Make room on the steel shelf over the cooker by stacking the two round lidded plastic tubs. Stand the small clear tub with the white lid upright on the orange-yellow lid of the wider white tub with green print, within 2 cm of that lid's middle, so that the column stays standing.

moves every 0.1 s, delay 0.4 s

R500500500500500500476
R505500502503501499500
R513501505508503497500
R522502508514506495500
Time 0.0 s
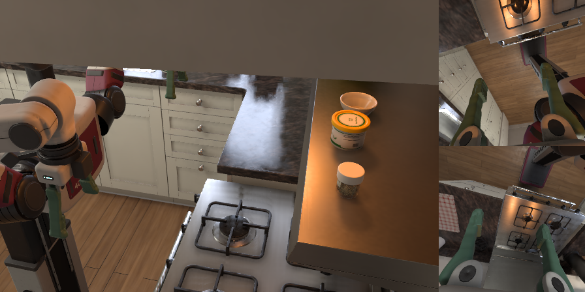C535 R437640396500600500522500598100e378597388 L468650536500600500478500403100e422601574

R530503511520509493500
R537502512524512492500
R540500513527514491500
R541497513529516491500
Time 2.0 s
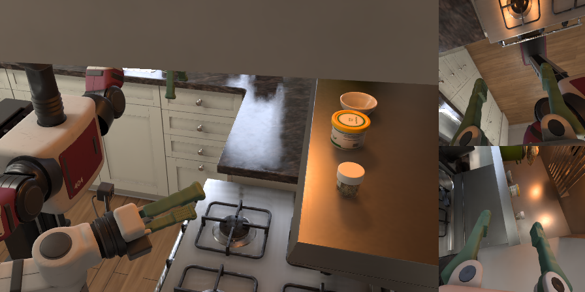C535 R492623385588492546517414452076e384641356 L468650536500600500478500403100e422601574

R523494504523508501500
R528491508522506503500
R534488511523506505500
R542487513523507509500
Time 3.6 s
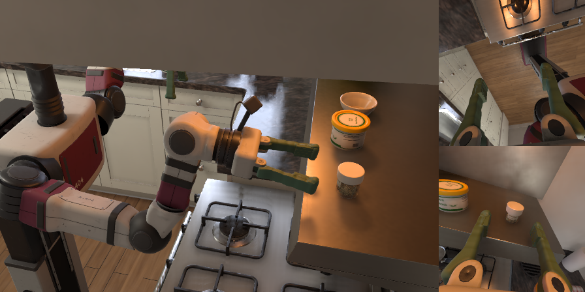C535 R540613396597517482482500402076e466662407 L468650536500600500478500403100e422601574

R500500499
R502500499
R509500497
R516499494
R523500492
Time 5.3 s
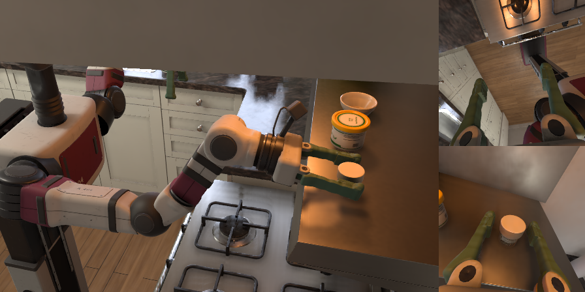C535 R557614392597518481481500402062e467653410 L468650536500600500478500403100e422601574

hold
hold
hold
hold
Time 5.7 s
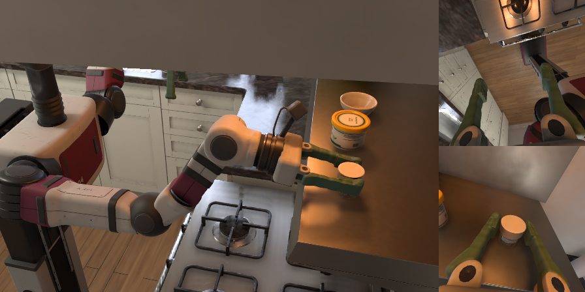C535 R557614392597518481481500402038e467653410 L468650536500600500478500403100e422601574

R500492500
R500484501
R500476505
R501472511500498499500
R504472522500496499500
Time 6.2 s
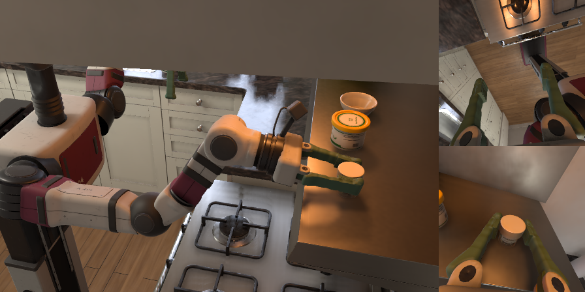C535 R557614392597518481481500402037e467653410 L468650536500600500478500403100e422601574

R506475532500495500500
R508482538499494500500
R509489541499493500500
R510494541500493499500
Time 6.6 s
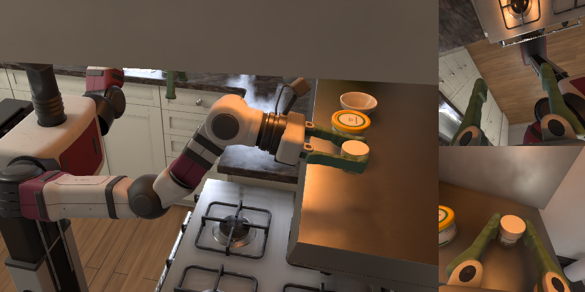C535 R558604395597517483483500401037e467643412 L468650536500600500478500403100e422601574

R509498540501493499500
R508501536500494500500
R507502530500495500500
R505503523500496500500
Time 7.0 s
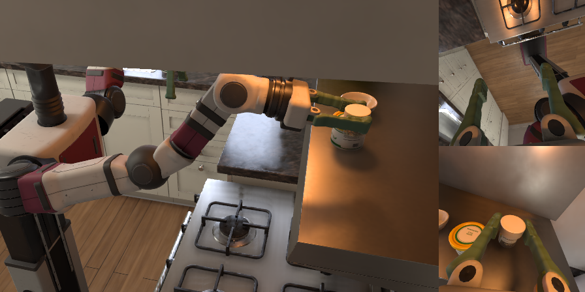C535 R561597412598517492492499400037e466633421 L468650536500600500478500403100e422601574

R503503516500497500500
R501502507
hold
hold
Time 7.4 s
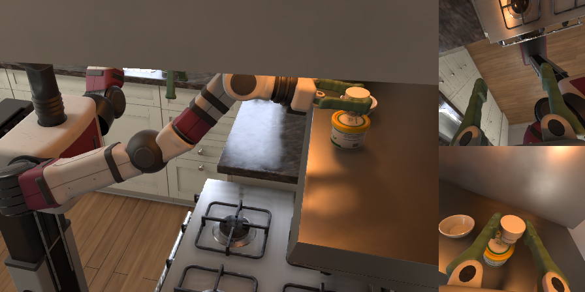C535 R565597427599517500500500400037e465629429 L469650536500600500478500403100e422601574

hold
hold
hold
R499504499
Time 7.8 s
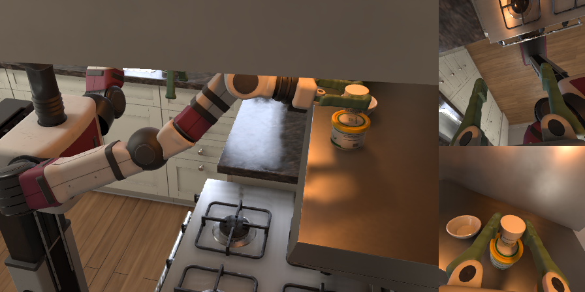C535 R565598430598517502502500400037e465629431 L469650536500600500478500403100e422601574

R498508498
R498509498
R499506498
R500503499
hold
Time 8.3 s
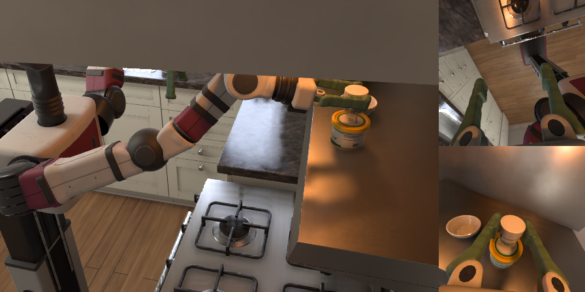C535 R565598429599517502502500400037e466630430 L468650536500600500478500403100e422601574

hold
hold
R500501500500500500521
hold
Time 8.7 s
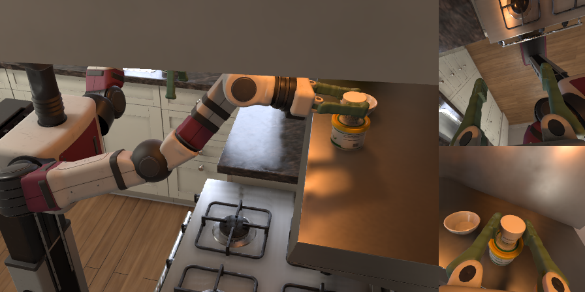C535 R565601429599517502502500400037e467635429 L469650536500600500478500403100e422601574

hold
hold
hold
R500499500
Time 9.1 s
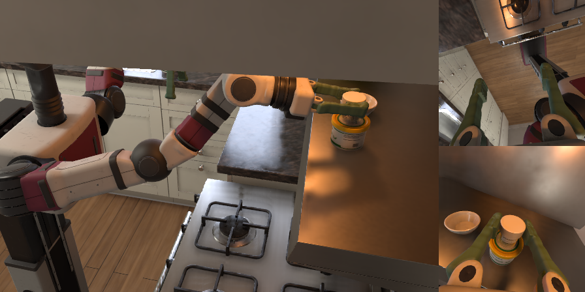C535 R565601429599517502502500400037e467635429 L468650536500600500478500403100e422601574

hold
hold
R498499500500500500517
R492499500
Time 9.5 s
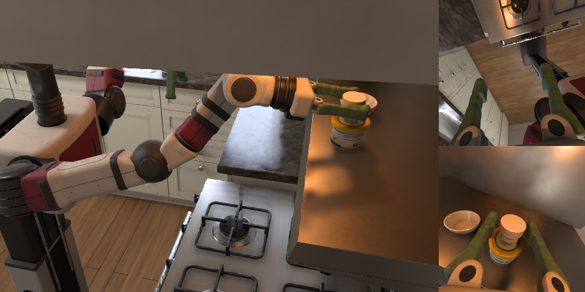C535 R565602429599517502502500400056e467635429 L469650536500600500478500403100e422601574

R484498499500500500535
R472497499
R462496499500500500540
R457496499500500500537
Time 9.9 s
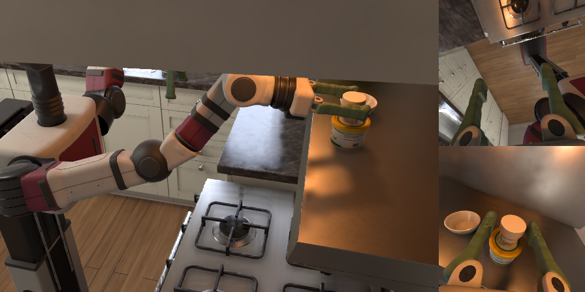C535 R564601429599517502502500400058e467635429 L468650536500600500478500403100e422601574

R458496499
R466497499
R476498499
R488499499
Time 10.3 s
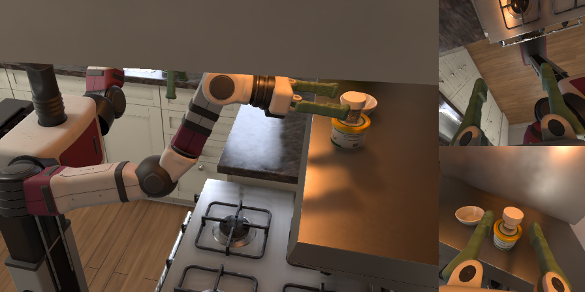C535 R553600429599516502502500400071e469644426 L469650536500600500478500403100e422601574

hold
hold
hold
hold
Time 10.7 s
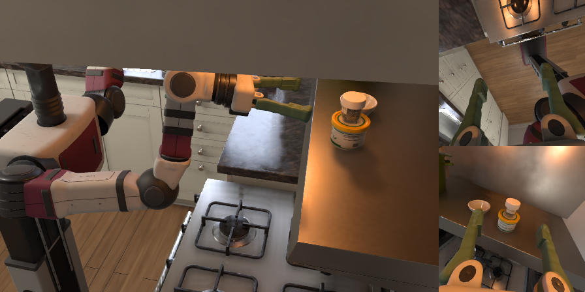C535 R538598428599516502502500400100e469649424 L468650536500600500478500403100e422601574

hold
hold
hold
hold
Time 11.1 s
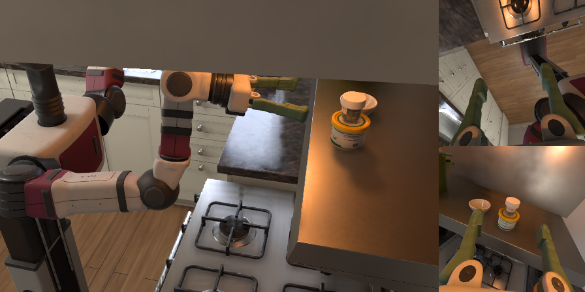C535 R537599428599517502502500400100e469649424 L469650536500600500478500403100e422601574

hold
hold
hold
hold
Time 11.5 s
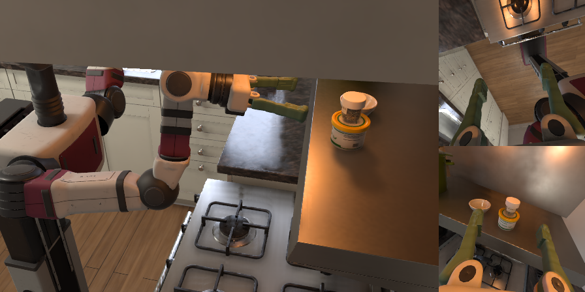C535 R537599428599517502502500400100e469649424 L468650536500600500478500403100e422601574

hold
hold
hold
hold
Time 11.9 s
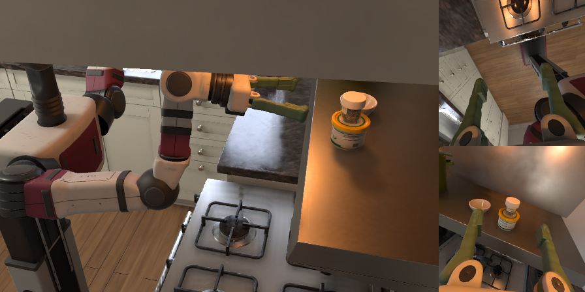C535 R537599428599517502502500400100e469649424 L468650536500600500478500403100e422601574

done
